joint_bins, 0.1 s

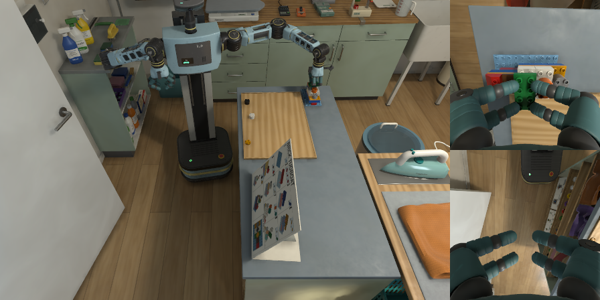R joints 109 47 -78 105 111 -111 -27, 414 -178 1146, 0 0 -100, 0 100 0, 19, tips 19 -18 109, 19 17 109, -19 17 109, -19 -17 109. L joints 67 105 -74 75 -83 84 -38, 290 684 954, 1 2 -100, 99 -16 1, 14, tips 19 15 109, 19 -15 109, -19 -15 109, -19 15 109. Torso joints 685. Base. Camera 1659 -48 2037, -66 9 -75, 16 99 -3

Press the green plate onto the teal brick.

128 127 128 128 128 128 128 43 128 128 128 128 128 128 128 128 128 128 128 128 127 127 126 126 129 125 127 0 128 128 128 128 128 128 128 128 128 128 128 128 128 128 128 128
